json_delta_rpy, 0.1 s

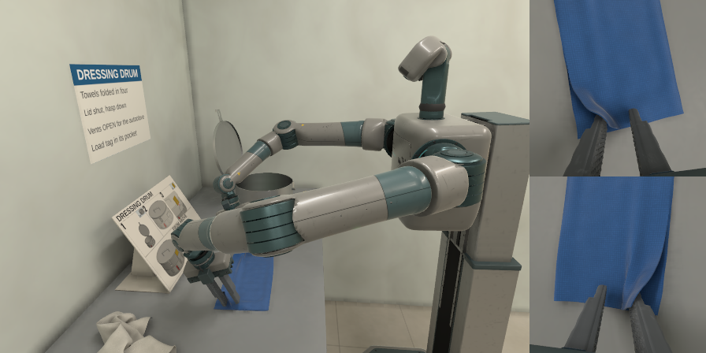R 631 -114 27, -30 19 -93, 95 -1 -31, 30. L 625 180 27, -31 -23 -92, -95 1 31, 30. Base. Camera 389 971 667, 14 -94 -31, -99 -13 -4

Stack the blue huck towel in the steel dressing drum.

{"right": {"position": {"x": 11.0, "y": -2.0, "z": 17.2}, "rotation": {"roll": 0.0, "pitch": -0.7, "yaw": 1.0}, "grip": 0.42}, "left": {"position": {"x": 7.0, "y": 2.5, "z": 17.2}, "rotation": {"roll": 0.0, "pitch": -0.7, "yaw": 1.5}, "grip": 0.42}}
